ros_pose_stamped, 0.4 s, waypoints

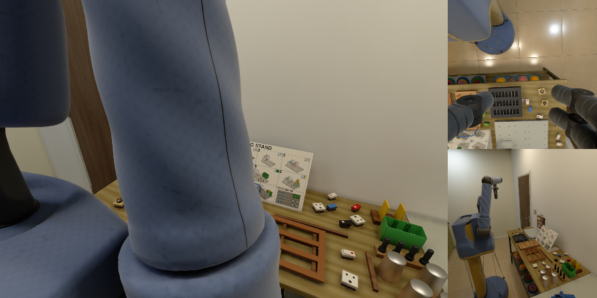R 299 370 746, -2 0 -100, 10 100 0, 69, tips 0 -47 177, 15 44 178, -15 44 178. Base. Camera -19 -268 738, 82 34 -45, 39 -92 2
pose: {position: {x: 0.2993, y: 0.3698, z: 0.7458}, orientation: {x: -0.048, y: -0.999, z: 0.001, w: 0.010}}
gripper: {position: 0.0687}
thumb: {thumb_x: 0.0000, thumb_y: -0.0469, thumb_z: 0.1767}
index: {index_x: 0.0152, index_y: 0.0443, index_z: 0.1780}
middle: {middle_x: -0.0152, middle_y: 0.0443, middle_z: 0.1780}
base: {forward: 0.0000, left: 0.0000, turn_left: 0.000}

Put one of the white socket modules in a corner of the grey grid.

pose: {position: {x: 0.3391, y: 0.3374, z: 0.7527}, orientation: {x: -0.262, y: -0.964, z: 0.003, w: 0.054}}
gripper: {position: 0.0693}
thumb: {thumb_x: 0.0000, thumb_y: -0.0468, thumb_z: 0.1767}
index: {index_x: 0.0152, index_y: 0.0451, index_z: 0.1780}
middle: {middle_x: -0.0152, middle_y: 0.0452, middle_z: 0.1780}
base: {forward: 0.0000, left: 0.0001, turn_left: 0.000}
